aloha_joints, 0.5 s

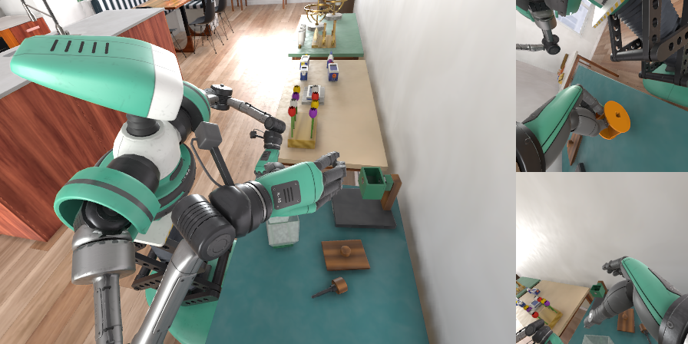R joints 57 60 -5 123 -85 64 -115, 464 -143 1204, 5 89 -46, 98 4 18, 96, tips 15 -12 123, 21 106 124, 4 106 125, -13 107 122, -28 104 102. L joints 17 70 -20 129 107 -66 -89, 350 153 819, 24 -26 -94, 46 88 -12, 0, tips 15 -38 124, 17 -52 125, 6 -43 74, -10 -40 66, -21 -39 59. Torso joints 185. Base. Camera 466 -488 1512, -17 71 -69, 98 16 -8
[0.303, 1.229, -0.346, 2.253, 1.872, -1.146, -1.547, 0.00, 0.015, -0.038, 0.124, 0.017, -0.052, 0.125, 0.006, -0.043, 0.074, -0.010, -0.040, 0.066, -0.021, -0.039, 0.059, 1.001, 1.040, -0.079, 2.150, -1.479, 1.118, -2.009, 1.00, 0.015, -0.012, 0.123, 0.021, 0.106, 0.124, 0.004, 0.106, 0.125, -0.013, 0.107, 0.122, -0.028, 0.104, 0.102, 0.185, 0.000, 0.000, 0.000]

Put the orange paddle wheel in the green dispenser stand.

[0.714, 1.022, -0.422, 2.073, 1.799, -1.316, -1.243, 0.00, 0.016, -0.049, 0.121, 0.018, -0.041, 0.121, 0.006, -0.043, 0.069, -0.010, -0.040, 0.060, -0.020, -0.040, 0.054, 1.001, 1.040, -0.078, 2.150, -1.478, 1.118, -2.009, 1.00, 0.015, -0.012, 0.123, 0.021, 0.106, 0.124, 0.004, 0.106, 0.125, -0.013, 0.107, 0.122, -0.028, 0.104, 0.102, 0.185, 0.000, 0.000, 0.000]
